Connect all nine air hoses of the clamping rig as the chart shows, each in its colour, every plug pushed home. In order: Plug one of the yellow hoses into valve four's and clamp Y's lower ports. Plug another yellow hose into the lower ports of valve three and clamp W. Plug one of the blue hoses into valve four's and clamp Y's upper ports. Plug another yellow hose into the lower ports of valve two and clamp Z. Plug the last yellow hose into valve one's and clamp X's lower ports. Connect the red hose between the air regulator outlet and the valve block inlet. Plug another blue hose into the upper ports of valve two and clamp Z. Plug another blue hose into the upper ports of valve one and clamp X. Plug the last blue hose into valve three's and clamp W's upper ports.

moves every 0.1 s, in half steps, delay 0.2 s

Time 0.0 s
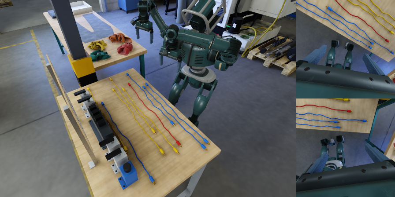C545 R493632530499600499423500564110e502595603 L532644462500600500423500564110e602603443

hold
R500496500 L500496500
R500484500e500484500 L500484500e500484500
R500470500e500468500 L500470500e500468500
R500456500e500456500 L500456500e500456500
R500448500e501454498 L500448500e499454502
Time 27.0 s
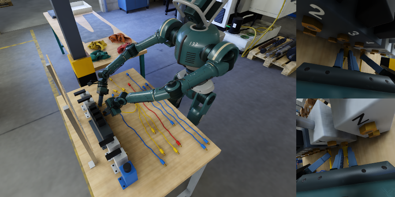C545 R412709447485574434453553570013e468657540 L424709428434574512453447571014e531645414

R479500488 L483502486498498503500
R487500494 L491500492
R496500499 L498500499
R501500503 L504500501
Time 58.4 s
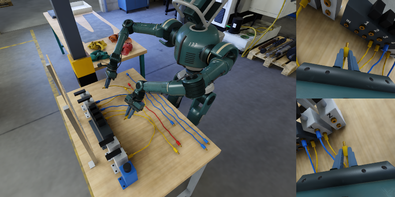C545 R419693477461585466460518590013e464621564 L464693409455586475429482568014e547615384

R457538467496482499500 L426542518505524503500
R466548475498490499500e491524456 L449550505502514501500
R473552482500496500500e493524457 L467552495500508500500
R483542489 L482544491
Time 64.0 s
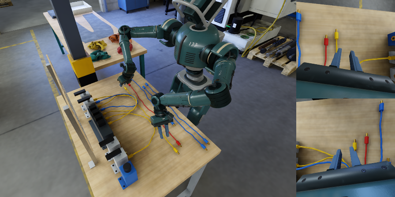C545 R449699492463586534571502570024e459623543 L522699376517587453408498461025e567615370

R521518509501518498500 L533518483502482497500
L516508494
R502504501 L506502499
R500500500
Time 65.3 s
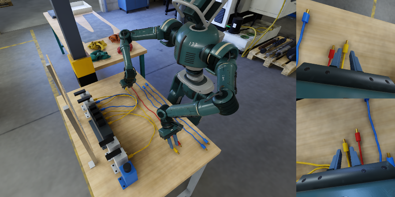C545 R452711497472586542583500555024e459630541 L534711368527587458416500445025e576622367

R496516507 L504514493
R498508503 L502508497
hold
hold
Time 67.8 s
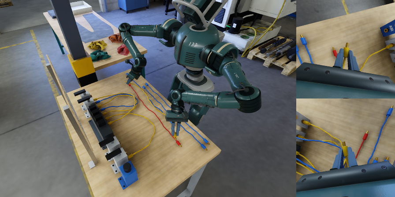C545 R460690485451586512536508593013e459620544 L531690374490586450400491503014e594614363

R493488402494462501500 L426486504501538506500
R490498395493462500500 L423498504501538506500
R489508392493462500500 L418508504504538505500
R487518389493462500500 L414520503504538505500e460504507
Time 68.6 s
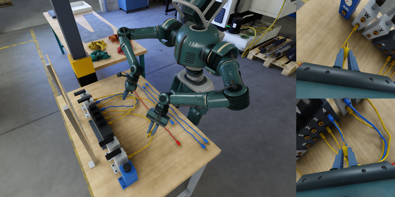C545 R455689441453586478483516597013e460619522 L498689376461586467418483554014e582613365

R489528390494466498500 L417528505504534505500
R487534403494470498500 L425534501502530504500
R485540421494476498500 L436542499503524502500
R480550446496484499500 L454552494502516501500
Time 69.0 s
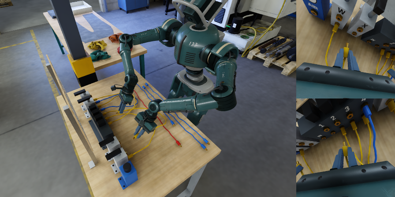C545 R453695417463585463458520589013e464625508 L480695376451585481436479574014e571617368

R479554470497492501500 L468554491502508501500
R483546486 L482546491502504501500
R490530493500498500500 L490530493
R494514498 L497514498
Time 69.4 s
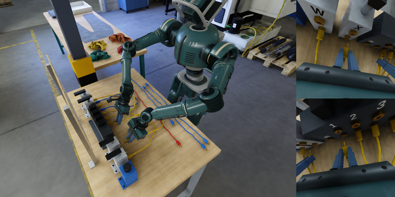C545 R449704405469585457447522582013e469633499 L469705375448584488446478581014e563624372

hold
hold
hold
R492502495 L493502496
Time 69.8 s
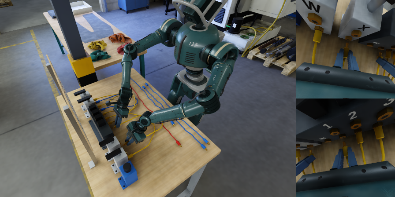C545 R447708404469584456446522581013e470636498 L467709374447584489447477581014e561627373

R483502489499500502500 L487502491499500502500
R481500485 L482502488
R480500487 L480500487
R477498485 L477498487
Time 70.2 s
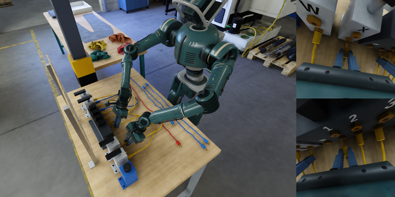C545 R446709403469584456446522581013e471636497 L466709373447584489447477582014e560627374

R470500480 L472500481
R470502480 L470500480
R472502481 L473502482499500502500
R473502482 L473502482
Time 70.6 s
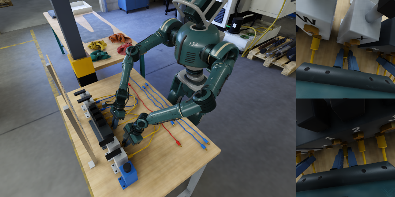C545 R442708400470585457446522582013e474638493 L463709371448585489447477582014e557629376

R480500487
R488500492 L488502492
R497500498 L499502497e503486495
R502500501 L502502501
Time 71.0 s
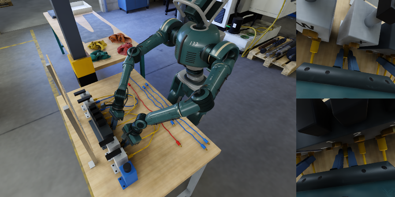C545 R442708400470585458446522582013e475639492 L462709371448585490447477582014e556630377

R505500503 L505500503
hold
L505500503
hold
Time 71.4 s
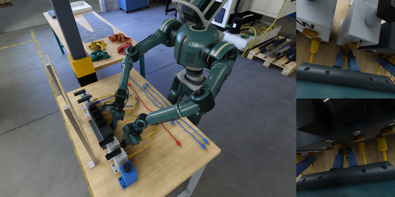C545 R442708400469584456446522581013e473638494 L462709371447584489447477582014e557628376

R505500503
hold
R505500503500500500511 L505500503500500500511
R503500502
L501500498
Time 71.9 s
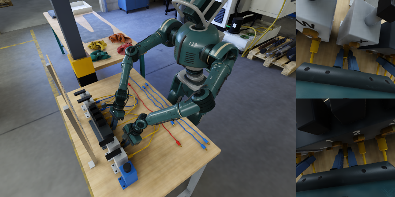C545 R442708400468584456446522581013e473637494 L462709371446584489447477582014e557628376

R497500498
R498498499 L498500499
R504488508 L508486503
R514474519500502500500 L520472506500498500500
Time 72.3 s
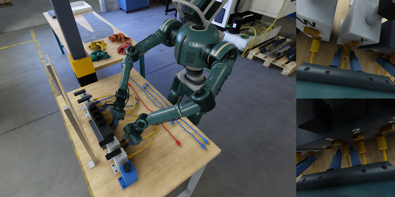C545 R442708400468584456446522581024e473638494 L462709371446584489447477582025e557628376

R520458532502508501500 L533458508498492499500
R521448545503516499500 L545446508497486498500
R520446554504526501500 L549442509498476496500
R521450559506532502500 L550448511498468496500
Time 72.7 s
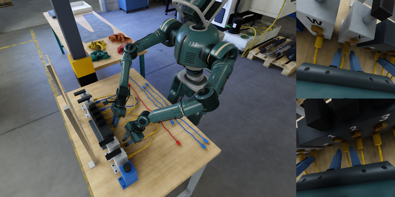C545 R444703403467584457448522583024e469633498 L466704372447584487445478580025e561623373

R519458565506536502500e486456522 L552458512498466496500
R516468570506538502500 L553466511498464496500
R513484575507538500500 L553482506496464495500
R512496584507540500500 L556496506496464495500
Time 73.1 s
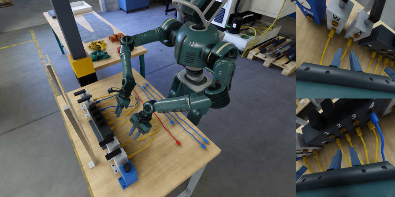C545 R449693416458585467467519592024e465624505 L477693374453585475429480568025e567615370

R508506589507540500500 L557504504496464495500
R508508589507538500500 L557508504498464496500
R509510592507538500500 L559510505499464494500e499494502
R509512592507538500500 L561512506499464494500e499494502
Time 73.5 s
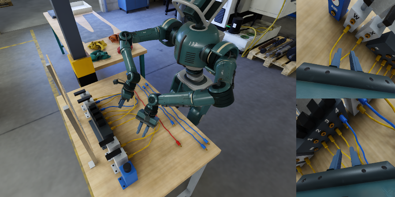C545 R451691432450585483493516598024e462620511 L489691376464585462414484548025e570613369

R509512592508538498500 L558510507499464494500e500502500
R512510591507540497500 L559512508499464494500
R513510590507540497500 L559512508499464494500
R513512590507538497500 L559512508500464493500
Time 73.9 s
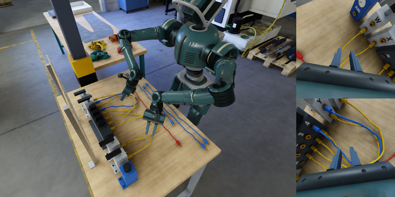C545 R453693451448586500520512597024e460620519 L501693377478586454404488524025e570613369

R512512591507538497500 L559510508502464494500
R513510590507538497500 L559510508502464494500
R512510587507538497500 L559510508502464494500
R514510588505538496500 L559512508502464494500
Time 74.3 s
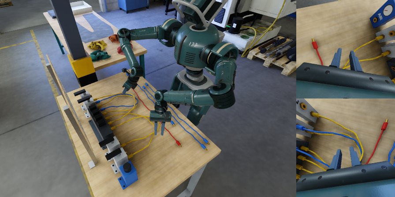C545 R455695470453586517546508588024e459622528 L514696379494586450400492498025e571614368

R513514585505538496500 L557514509501464496500
R515518586505538496500 L558520510501464496500
R514526581505536496500 L556526510502466494500
R513528571505532496500 L549530509502470494500e503516499
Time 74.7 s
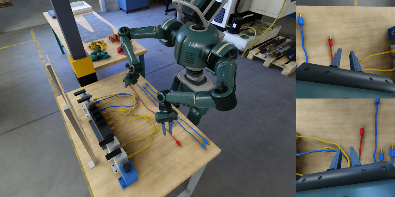C545 R458698489462587532569504572024e458624539 L526698381510587451404496472025e573617367

R509522552502524497500e505506532 L534524506502476497500
R505516532501516498500 L521516504501484498500
R503508517 L511508502
R501504506500504500500
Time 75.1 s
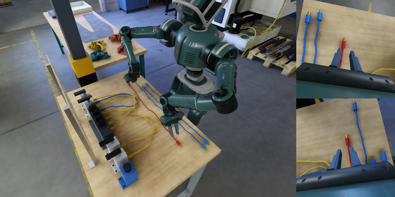C545 R461703504472587542584500555024e460627548 L536703382524587456412499452025e575620367

L500500500
R499500497500500500500
R500500500
R498508503 L503508495
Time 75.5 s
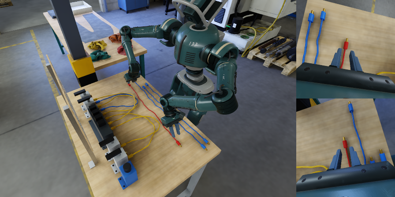C545 R461704506474587543586500551024e460627550 L538705383526587457414500449025e575621367

R492518509 L507518490
R488530514 L509530482
R488538518 L510538478502498501500
R488538518 L512538479
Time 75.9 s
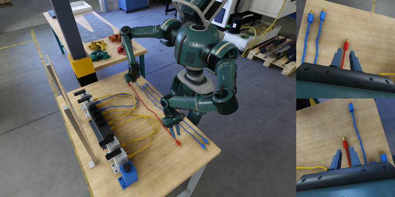C545 R460706506474587543586500552024e460627550 L538706382526587457414500449025e575621367

R489534517 L511534483
R492524512 L508524488
R495516508 L504516493
hold
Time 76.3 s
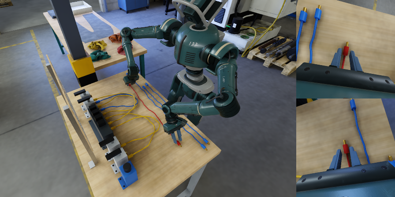C545 R458714510474587543586500552024e461631552 L541715377526587458415500448025e578625366

hold
hold
R500500500500498500475 L500500500500500500475
hold
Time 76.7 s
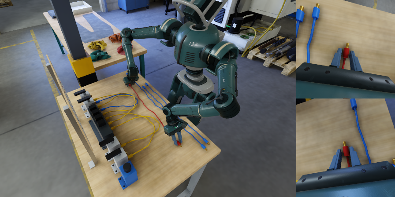C545 R457715511474587543586500552024e461631552 L541716377526587458415500448025e578626366

hold
hold
hold
hold
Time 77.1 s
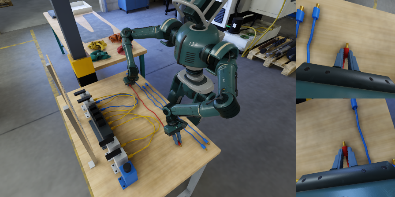C545 R457715511474587543585500552014e461631552 L541716377526587458415500448014e578626366

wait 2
R501484498500496500500 L497484501500506500500
R502464494500490500500 L496464499499512502500
R502444479499480502500 L489444498499520502500
R499434461498470503500 L484434492498526503500
R498440434495464504500 L472440481498534503500
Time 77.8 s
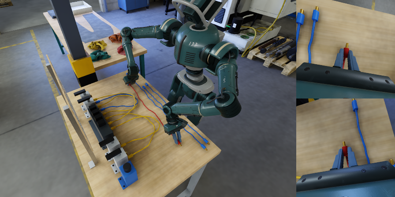C545 R457712511472587542583500555013e461629553 L540712377523587457412499452014e579624366

R498454412495462504500e489472445 L465452472498536503500
R498464401496460502500 L460464466498538503500
R499468396496460502500 L459468464498538506500
R502470396495462504500 L461468465498538506500
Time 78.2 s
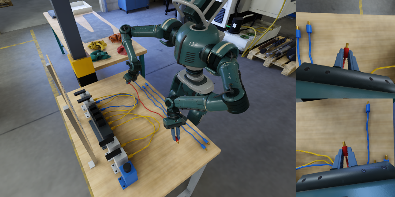C545 R457700498461587531568504574013e459624547 L535700373511587452404497473014e584617364

R500468395493460503500 L460466466499538504500e537496495
R500470395493460503500 L458468465499538504500e539498495
R501472393494460501500 L460472466501538506500
R501480393494460501500 L460478466501538506500
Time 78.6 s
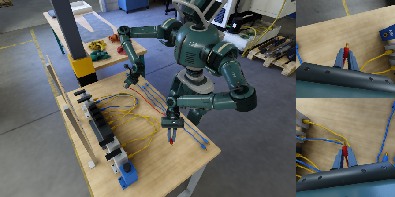C545 R457692473452586514540508591013e459619530 L526692365491587451400492504014e592614363

R500486390493460500500 L458488465501538506500
R500500390493460500500 L455502466501538506500
R500512390493460500500 L456512469501538506500
R502518388493460500500 L455518470502538504500
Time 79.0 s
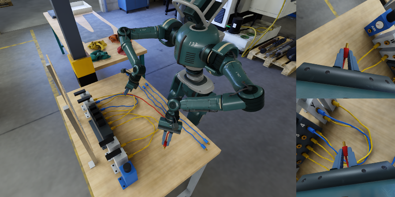C545 R457688453449586499516511598013e460618521 L518689359477586455405489528014e596613363

R503518390493460500500 L455518470502538504500
R503520390493460500500 L455518470502538504500
R502520388491460499500 L456520469504538505500
R503520390492460497500 L458520470505538503500
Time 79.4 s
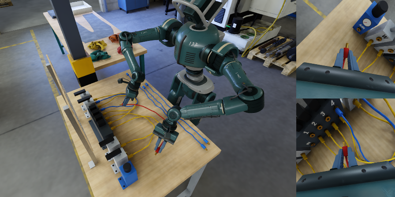C545 R458691430452586481487514598013e463621508 L508692352463586465416485553014e596615363

R502520391494460498500 L458520473503538502500
R500526402494466498500 L457524474502534504500
R495534417494472498500 L462534475502528504500
R489546445497482498500 L468546479501518503500
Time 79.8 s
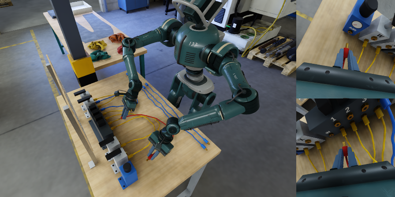C545 R458696404462585464457518588013e471628494 L498697345451585481437481575014e590618363

R483554467498490499500 L474552485500510500500
R483546486 L482544491500504500500
R487532494 L490530493
R494516498 L495514497
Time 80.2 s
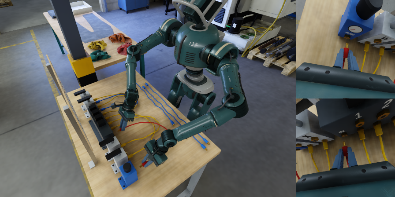C545 R456705393468585458447520582013e478636487 L491706341449585488446479582014e583626365

hold
L500500500
hold
hold
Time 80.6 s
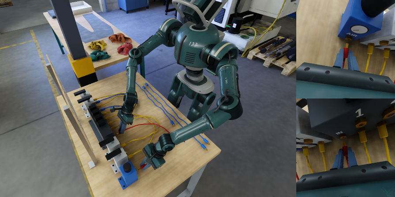C545 R455708392468585458447521582013e479638486 L490709340448585488446479582014e581627365

hold
R491502496499498502500 L493500496
R481502490497498505500 L487498491500502500500
R478502486 L479498488
R479502484 L478500486
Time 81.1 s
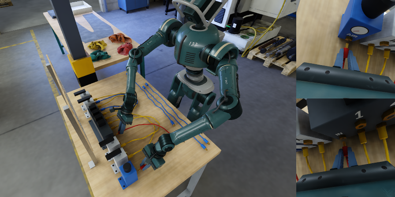C545 R453708392467584457446520582013e479638486 L489709339448585488446479582014e581627365

R478500483 L478500486
R473500482 L477500485
R472500481 L472500481
R470500480 L473500482
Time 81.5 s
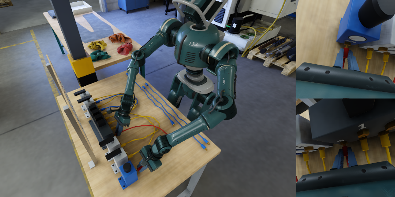C545 R450709389467584457446520582013e483640483 L486709337449585489447479582014e577630367

R475500483 L473500482
R478500486 L482500488
R485500490 L492500495
R495500497 L500500500
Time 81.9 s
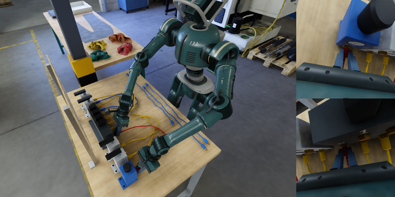C545 R449709389468585459446520582013e488641479 L484709336450586489447479582014e573632368

R499500502 L503500502
R502500504 L507500504e508488496
L507500504499500502500
hold
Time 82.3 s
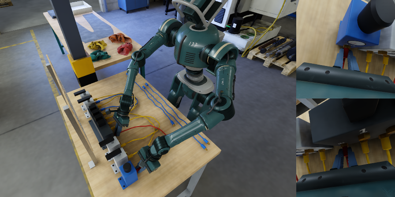C545 R449709389467584457446521581013e484640482 L484709336448585488447479582014e576631367

hold
R502500501500500500511 L505500503501500498511
R500500500 L503500502
R498500499
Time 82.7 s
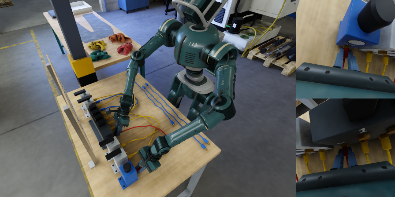C545 R449709389467584456445521581013e483640483 L484709336447584487447479582014e576629367

R498498499 L499498497
R506488509 L508488503
R513472520500502500500 L519472508500498500500
R516456537502510501500 L531454515498492499500
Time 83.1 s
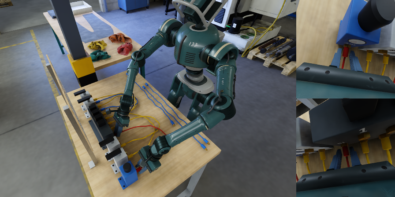C545 R449708389467584456445521581024e483640482 L485709336448584488447479582025e576630367

R519446555503518499500 L538444523498486499500
R515444572504526501500 L538442532497478498500
R509450580506534502500 L535450542498470496500e539460495
R507460588506536502500 L531460547498466496500e528476497
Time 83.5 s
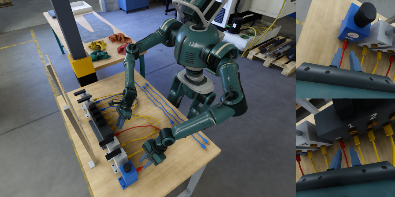C545 R453699398463584460453520586024e474632490 L492699340449585483441480578025e583621365

R504470596507538500500 L531470547498466496500e523484498
R500484603506536499500 L531484551497468498500e507490500
R498496612506536499500 L529496558497470498500
R497506618507534500500 L531506561498470496500
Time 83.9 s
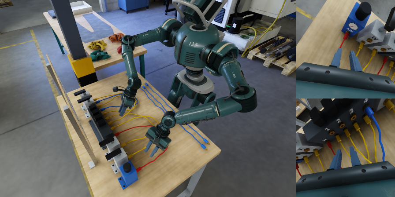C545 R454691416453584474476517596024e467622500 L499691350457585470424484563025e590614364

R497510618507534500500e478488562 L530508563499470497500
R497512620506534499500e482490560 L532510564499470497500
R498510619506534499500 L530510563498470496500
R498510619508534498500 L532510564499470494500
